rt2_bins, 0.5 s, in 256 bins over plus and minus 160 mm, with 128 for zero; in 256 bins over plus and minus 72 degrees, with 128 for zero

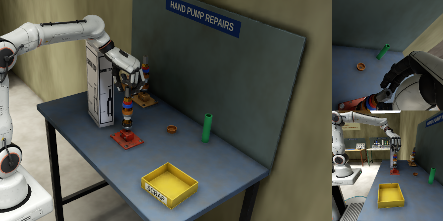R 621 8 262, 1 1 -100, 68 -73 0, 31, tips 21 40 177, 34 93 178, 9 93 178, -14 57 93, -30 56 84. Camera -286 -1073 981, 63 59 -50, 71 -70 7

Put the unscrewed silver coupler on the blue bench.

0 129 129 128 128 128 102 196 128 128 128 128 128 128 128 128 128 128 128 128 128 128 128
